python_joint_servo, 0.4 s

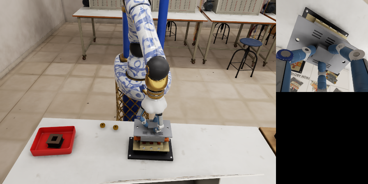R joints 27 28 28 101 -15 55 -70, 516 -35 157, -1 1 -100, 22 98 0, 31, tips 0 -22 145, 21 11 146, -21 12 146. Torso joints 574. Base. Camera 1026 -203 703, -79 16 -59, 18 98 3
arm.servo_j([0.463, 0.488, 0.494, 1.767, -0.267, 0.962, -1.215])
arm.gripper.move(0.031)
arm.move_thumb(0.000, -0.022, 0.145)
arm.move_index(0.021, 0.011, 0.146)
arm.move_middle(-0.021, 0.012, 0.146)
torso.move(0.574)
base.move(0.000, 0.000, 0.000)

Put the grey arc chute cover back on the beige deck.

arm.servo_j([0.461, 0.489, 0.492, 1.778, -0.271, 0.948, -1.210])
arm.gripper.move(0.016)
arm.move_thumb(0.000, -0.004, 0.137)
arm.move_index(-0.005, -0.002, 0.131)
arm.move_middle(0.005, -0.001, 0.131)
